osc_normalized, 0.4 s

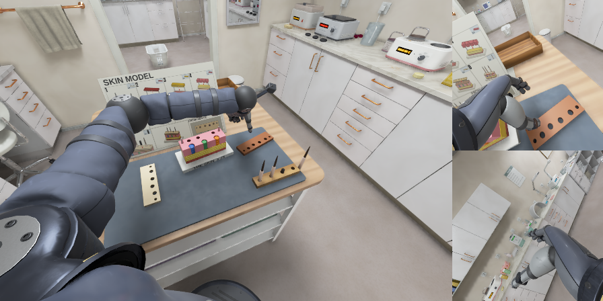R 375 -475 523, 98 -20 0, -20 -97 -11, 96, tips 15 -12 123, 21 106 124, 4 106 125, -13 107 122, -28 104 102. L 681 203 108, 21 -21 -96, -66 -75 2, 69, tips 15 -5 125, 24 -90 126, 6 -89 125, -10 -40 66, -21 -39 59. Base. Head 25 47. Camera 123 33 558, 62 29 -73, 42 -91 0

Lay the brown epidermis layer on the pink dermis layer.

[0.000, 0.000, 0.000, 0.000, 0.000, 0.000, -1.00, 0.000, 0.000, 0.000, 0.000, 0.000, 0.000, 0.000, 0.000, 0.000, 0.000, 0.000, 0.000, 0.000, 0.000, 0.000, 0.026, -0.246, -0.170, 0.210, 0.259, 0.223, -0.42, 0.000, 0.020, 0.000, -0.001, 0.008, 0.000, 0.000, -0.012, 0.001, 0.000, 0.007, 0.007, 0.000, 0.000, 0.000, 0.000, 0.000, 0.000, 0.000, 0.000]
